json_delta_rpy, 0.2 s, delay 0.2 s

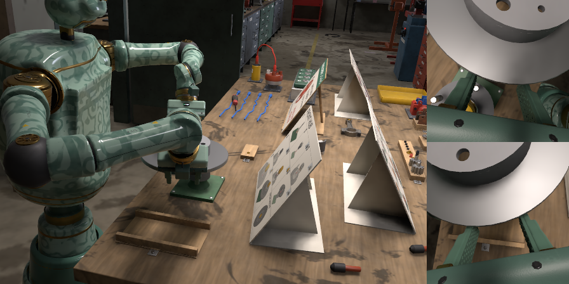R 438 -241 191, -9 55 -83, 99 14 -1, 57. L 402 -5 189, 6 -54 -84, -99 -15 2, 57. Base. Camera 594 -1159 684, -9 92 -39, 99 11 4

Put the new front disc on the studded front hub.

{"right": {"position": {"x": 1.8, "y": 5.6, "z": -0.5}, "grip": 0.50}, "left": {"position": {"x": 1.5, "y": 5.5, "z": -0.4}}}
